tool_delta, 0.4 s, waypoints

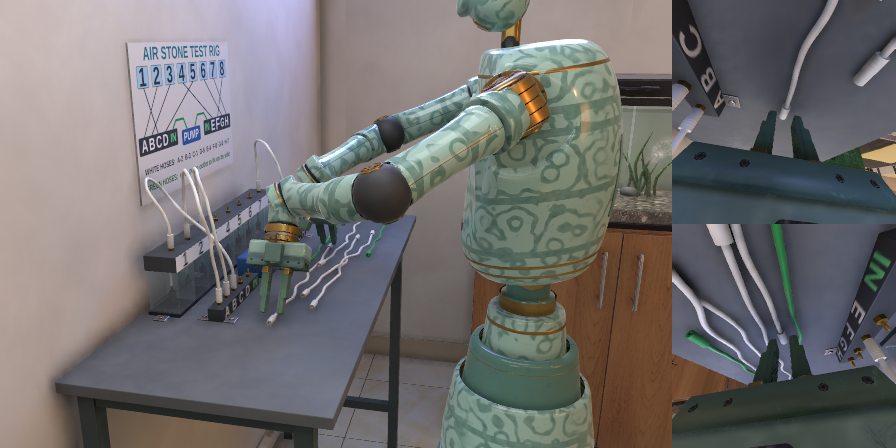R -20 475 1502, 12 87 48, -97 1 24, 16. L -119 474 1081, -12 87 -48, 97 0 -23, 22. Base. Camera 1304, 0 28 96, 100 0 0

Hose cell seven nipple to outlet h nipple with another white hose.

R506500511500500500500 L506500511500500500500 B500500500
